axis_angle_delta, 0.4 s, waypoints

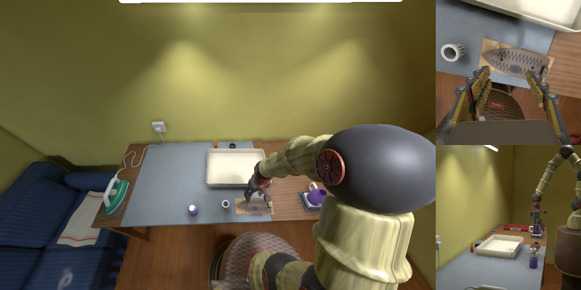R 368 12 170, 0 -2 -100, 34 -94 2, 66. Base. Camera 52 196 967, 64 3 -77, 5 -100 0

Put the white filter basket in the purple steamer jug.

position: -1.5 12.7 -1.5; rotation: 0.13 0.02 0.99 7.3
base: 0.0 0.0 0.0
